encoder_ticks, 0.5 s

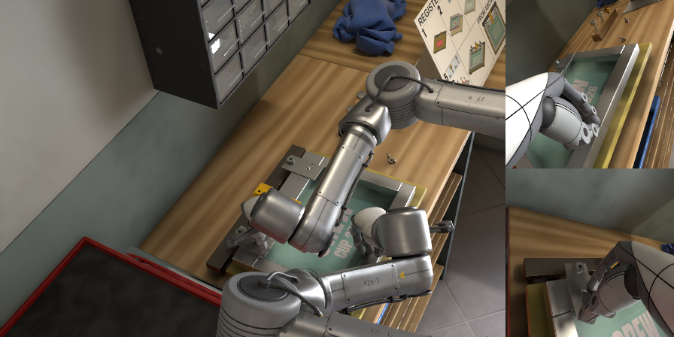R joints 82 26 -83 97 56 -105 132, 663 -13 878, 0 0 -100, 70 -72 0, 0, tips 18 40 122, 19 64 124, 7 48 69, -11 45 62. L joints 94 33 -106 136 29 -64 102, 435 -84 878, 1 -1 -100, -74 67 -1, 0, tips 18 -46 132, 24 -56 134, 6 -58 134, -11 -61 131. Torso joints 655. Base. Camera 222 631 1926, 38 -57 -73, -88 -45 -11
2978,2340,1103,3154,2687,853,3555,0,18,40,122,19,64,124,7,48,69,-11,45,62,3118,2428,840,3596,2382,1324,3209,0,18,-46,132,24,-56,134,6,-58,134,-11,-61,131,655,0,0,2048

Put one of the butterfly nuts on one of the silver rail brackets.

2999,2345,1073,3154,2709,879,3568,0,18,42,121,19,61,123,7,48,69,-11,45,62,3109,2424,832,3589,2378,1325,3208,0,18,-49,131,24,-56,134,6,-58,134,-11,-62,131,653,0,0,2048
